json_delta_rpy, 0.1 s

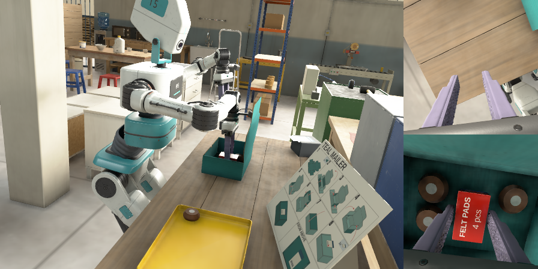R 415 -56 39, 7 -1 -100, -10 -100 0, 59. L 332 289 182, 16 -6 -99, -35 -94 0, 40. Base. Camera 512 -1401 579, -16 94 -32, 98 20 9

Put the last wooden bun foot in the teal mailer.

{"right": {"position": {"x": -0.1, "y": 0.0, "z": 10.0}, "grip": 0.50}}
